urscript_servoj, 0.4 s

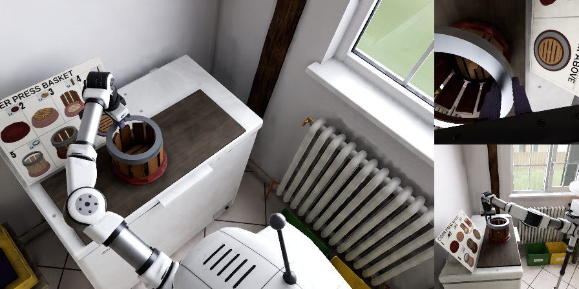R joints -31 112 90 67 64 90 -143, 860 -84 180, 6 -16 -98, 96 27 2, 18. Torso joints 568. Base. Camera 109 158 1167, 42 -40 -82, -57 -82 11
servoj([-0.5394, 1.9597, 1.5748, 1.1629, 1.1177, 1.5700, -2.4951])
rq_move(214)
set_torso([0.568])
set_base([0.000, 0.000, 0.0000])

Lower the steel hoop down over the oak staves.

servoj([-0.5199, 1.9547, 1.5786, 1.1409, 1.1099, 1.5837, -2.4928])
rq_move(234)
